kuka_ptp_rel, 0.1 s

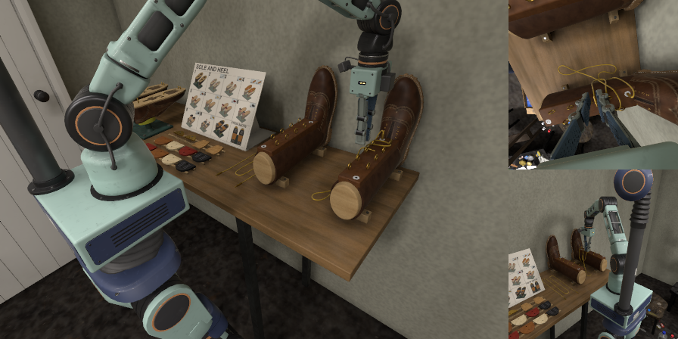R joints 30 42 0 78 0 60 -121, 538 -300 179, 1 -1 -100, 100 1 1, 16. Torso joints 438. Base. Camera -147 -558 534, 60 59 -54, 66 -75 -8

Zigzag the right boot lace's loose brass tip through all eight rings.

PTP_REL {A1 0.09, A2 0.40, A3 0.03, A4 0.26, A5 -0.04, A6 -0.69, A7 -0.06}
